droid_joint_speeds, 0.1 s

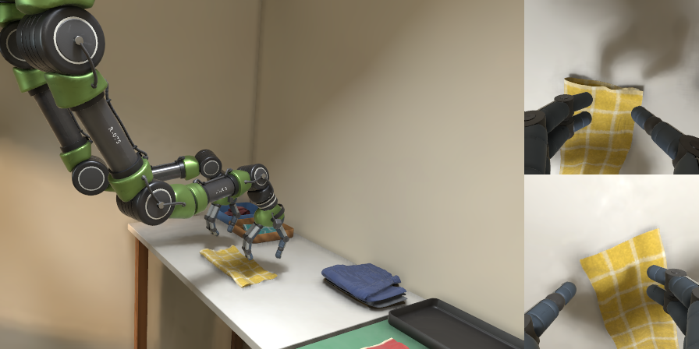R joints -14 24 74 -16 -66 -152, 652 -100 876, -8 2 -100, -98 20 8, 76, tips 0 -47 145, 12 46 147, -12 45 147. L joints -11 18 83 -11 -64 -162, 638 127 882, -2 0 -100, 100 9 -2, 42, tips 0 30 145, 12 -29 147, -12 -29 147. Torso joints 678. Base. Camera -96 -1167 1376, 55 81 -20, 83 -55 6

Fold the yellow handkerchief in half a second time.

[-0.13, 0.04, -0.05, -0.37, -0.22, 0.70, 0.37, 0.000, 0.000, 0.000, 0.000, 0.000, 0.000, 0.000, 0.000, 0.000, -0.01, -0.39, 0.51, -0.09, 0.12, 0.11, 0.67, 0.000, 0.000, 0.000, 0.000, 0.000, 0.000, 0.000, 0.000, 0.000, 0.000, 0.000, 0.000, 0.00]
